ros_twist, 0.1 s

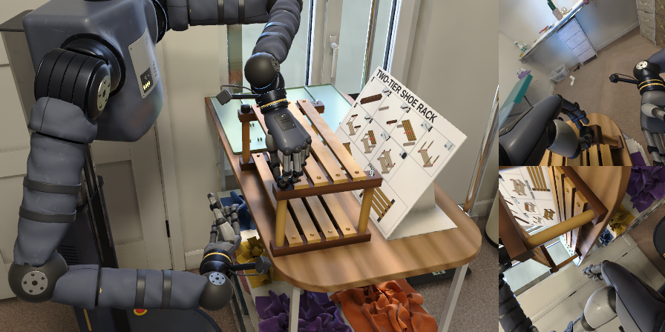R 290 -98 129, -30 77 56, 24 63 -74, 96, tips 15 -12 123, 21 106 124, 4 106 125, -13 107 122, -28 104 102. L 419 -94 213, 0 0 -100, -62 79 0, 16, tips 16 -31 124, 24 -63 125, 7 -63 126, -10 -40 66, -21 -39 59. Base. Camera 461 -967 806, -11 83 -55, 99 12 -1

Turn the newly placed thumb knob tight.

right_twist: {linear: {x: 0.000, y: 0.000, z: 0.000}, angular: {x: 0.00, y: 0.00, z: 0.00}}
right_gripper: {position: 0.096}
right_thumb: {thumb_x: 0.000, thumb_y: 0.000, thumb_z: 0.000}
right_index: {index_x: 0.000, index_y: 0.000, index_z: 0.000}
right_middle: {middle_x: 0.000, middle_y: 0.000, middle_z: 0.000}
right_ring: {ring_x: 0.000, ring_y: 0.000, ring_z: 0.000}
right_little: {little_x: 0.000, little_y: 0.000, little_z: 0.000}
left_twist: {linear: {x: 0.000, y: 0.000, z: 0.000}, angular: {x: 0.00, y: -0.03, z: -1.36}}
left_gripper: {position: 0.017}
left_thumb: {thumb_x: 0.000, thumb_y: 0.000, thumb_z: 0.000}
left_index: {index_x: 0.000, index_y: 0.000, index_z: 0.000}
left_middle: {middle_x: 0.000, middle_y: 0.000, middle_z: 0.000}
left_ring: {ring_x: 0.000, ring_y: 0.000, ring_z: 0.000}
left_little: {little_x: 0.000, little_y: 0.000, little_z: 0.000}
cmd_vel: {linear: {x: 0.000, y: 0.000}, angular: {z: 0.00}}
